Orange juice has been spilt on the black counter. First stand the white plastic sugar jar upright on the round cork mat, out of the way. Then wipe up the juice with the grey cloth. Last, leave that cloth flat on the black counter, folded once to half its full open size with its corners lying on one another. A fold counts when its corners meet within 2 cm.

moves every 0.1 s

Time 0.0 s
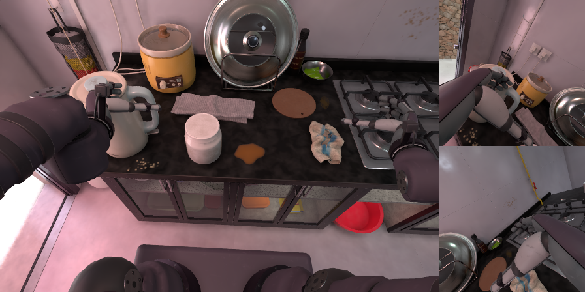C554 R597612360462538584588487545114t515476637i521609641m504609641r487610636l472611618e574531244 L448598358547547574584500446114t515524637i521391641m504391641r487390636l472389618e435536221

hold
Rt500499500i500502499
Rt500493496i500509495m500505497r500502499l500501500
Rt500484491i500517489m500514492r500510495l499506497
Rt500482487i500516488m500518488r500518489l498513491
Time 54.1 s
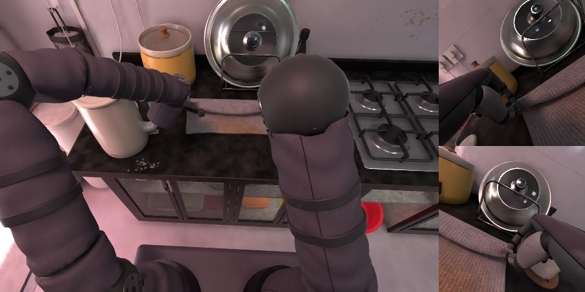C554 R540652403480591536506465593000t517533640i515548641m507538566r491537557l477535552e520549300 L469652407504590544493544410000t515466640i515451642m507463566r491464558l477465552e423551308

R500505491
R500502496499499500500
R500500498 L500500498
hold
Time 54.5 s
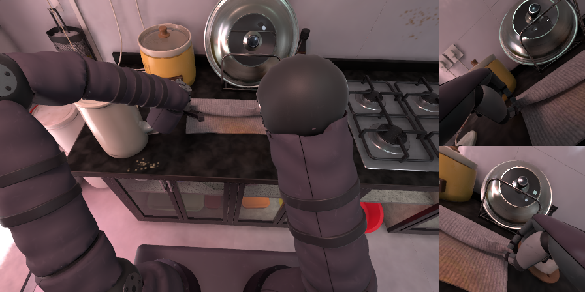C554 R539654401480591535505465594000t517533640i515548641m507538566r491537557l477535552e520549300 L469654405504590544492544410000t515466640i515451642m507463566r491464558l477465552e423551308

hold
hold
hold
hold
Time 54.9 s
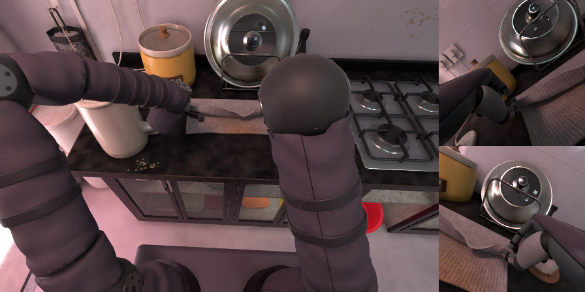C554 R539654401480591535505465594000t517533640i515548641m507538566r491537557l477535552e521549300 L469654405504590544492544410000t515466640i515451642m507463566r491464558l477465552e423551308

hold
hold
hold
hold
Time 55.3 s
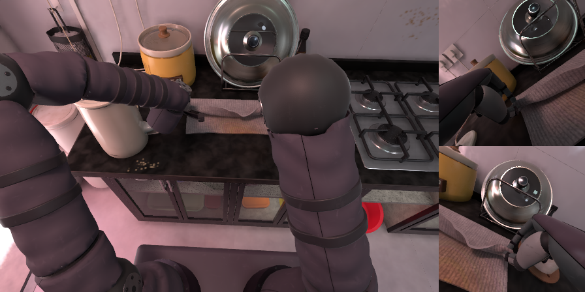C554 R539654401480591535505465594000t517533640i515548641m507538566r491537557l477535552e521549300 L469654405504590544492544410000t515466640i515451642m507463566r491464558l477465552e423551308

hold
hold
hold
hold
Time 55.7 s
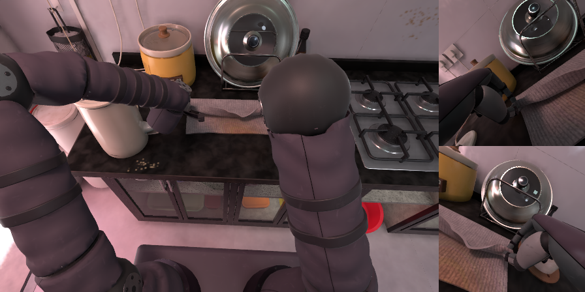C554 R539654401480591535505465594000t517533640i515548641m507538566r491537557l477535552e521549300 L469654405504590544492544410000t515466640i515451642m507463566r491464558l477465552e423551308

hold
hold
hold
hold
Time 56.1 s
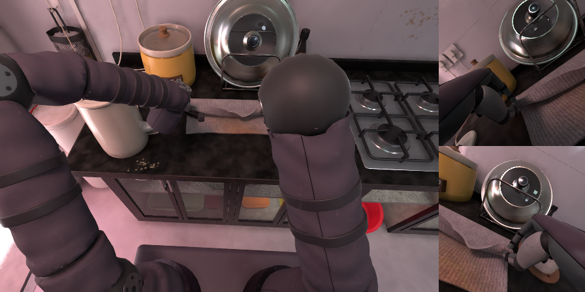C554 R539654401480591535505465594000t517533640i515548641m507538566r491537557l477535552e521549300 L469654405504590544492544410000t515466640i515451642m507463566r491464558l477465552e423551308

hold
hold
hold
hold
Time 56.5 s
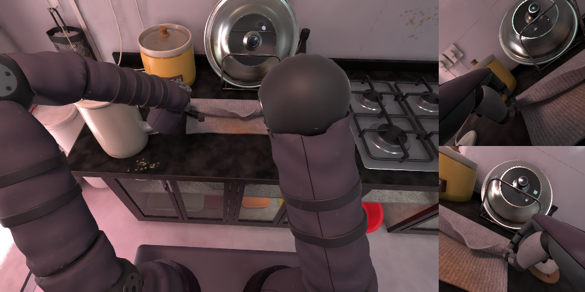C554 R539654401480591535505465594000t517533640i515548641m507538566r491537557l477535552e521549300 L469654405504590544492544410000t515466640i515451642m507463566r491464558l477465552e423551308

hold
hold
hold
hold
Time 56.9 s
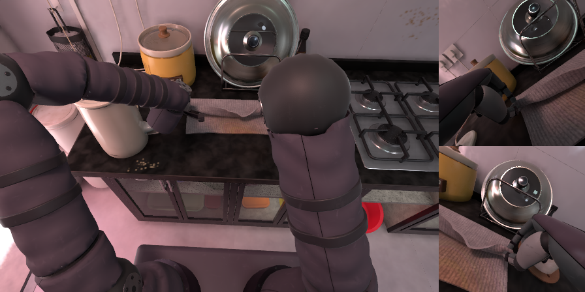C554 R539654401480591535505465594000t517533640i515548641m507538566r491537557l477535552e521549300 L469654405504590544492544410000t515466640i515451642m507463566r491464558l477465552e423551308

hold
hold
hold
hold
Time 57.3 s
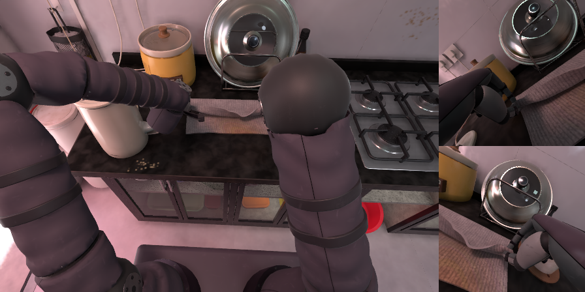C554 R539654401480591535505465594000t517533640i515548641m507538566r491537557l477535552e521549300 L469654405504590544492544410000t515466640i515451642m507463566r491464558l477465552e423551308

hold
hold
hold
hold
